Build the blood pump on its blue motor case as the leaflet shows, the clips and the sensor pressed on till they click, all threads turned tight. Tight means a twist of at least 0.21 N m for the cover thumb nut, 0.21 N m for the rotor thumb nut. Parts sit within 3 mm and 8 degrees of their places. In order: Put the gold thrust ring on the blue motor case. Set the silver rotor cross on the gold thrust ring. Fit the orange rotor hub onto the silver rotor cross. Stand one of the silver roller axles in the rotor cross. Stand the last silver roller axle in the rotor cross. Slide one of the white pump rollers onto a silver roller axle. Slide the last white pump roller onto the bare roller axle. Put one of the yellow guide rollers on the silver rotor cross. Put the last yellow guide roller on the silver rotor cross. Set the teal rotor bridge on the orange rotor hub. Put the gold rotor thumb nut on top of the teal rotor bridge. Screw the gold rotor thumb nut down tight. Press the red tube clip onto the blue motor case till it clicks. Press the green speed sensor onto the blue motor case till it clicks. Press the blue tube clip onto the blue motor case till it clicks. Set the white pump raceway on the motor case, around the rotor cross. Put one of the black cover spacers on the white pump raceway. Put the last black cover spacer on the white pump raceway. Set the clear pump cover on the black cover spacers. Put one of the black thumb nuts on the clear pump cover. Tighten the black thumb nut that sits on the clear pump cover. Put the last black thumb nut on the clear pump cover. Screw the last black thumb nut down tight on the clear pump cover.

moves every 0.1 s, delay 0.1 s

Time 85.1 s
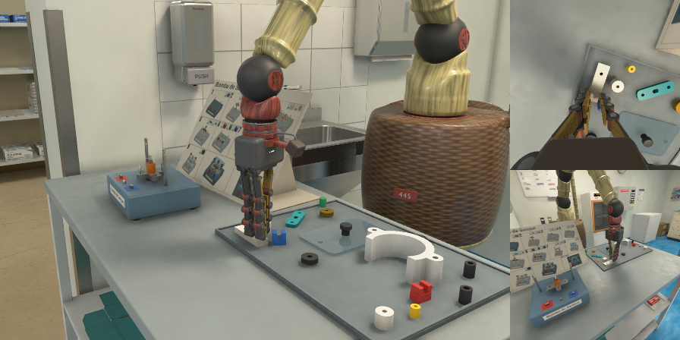C516 R501585463499600500560500580015e556440512

hold
hold
hold
hold
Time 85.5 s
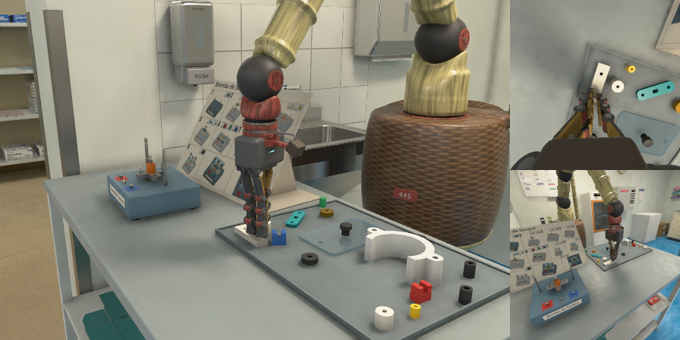C516 R501585463499600500560500580005e556440512

hold
R500494501
R500489501
R498483502
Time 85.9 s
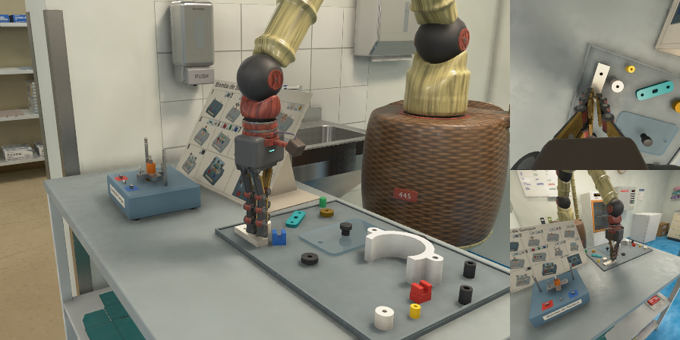C516 R501585463500600500560500580004e556440512

R495480506
R486474514
R478471523500501500500
R470469530500502500500
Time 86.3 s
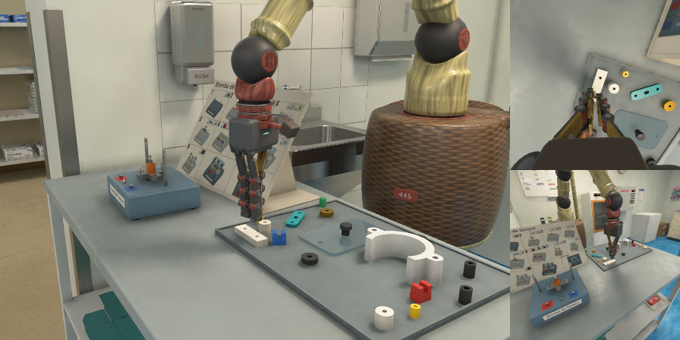C516 R497576467499600500560501580004e557436516

R467470534500503499500
R464471535500503500500
R463473535501503500500
R463474535
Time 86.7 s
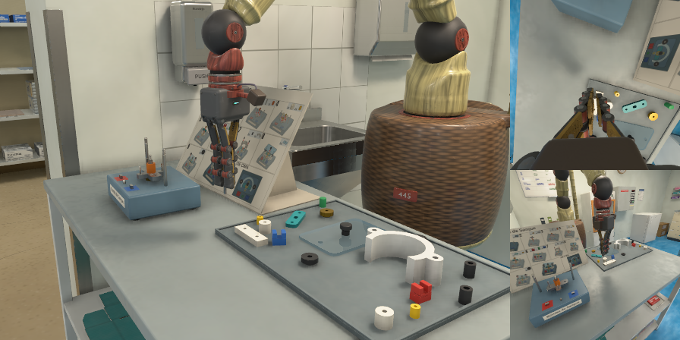C516 R483564480500600499563501577004e554431525

R464474535501502500500
R465474535500502501500
R465473535500503501500
R464474535501503501500
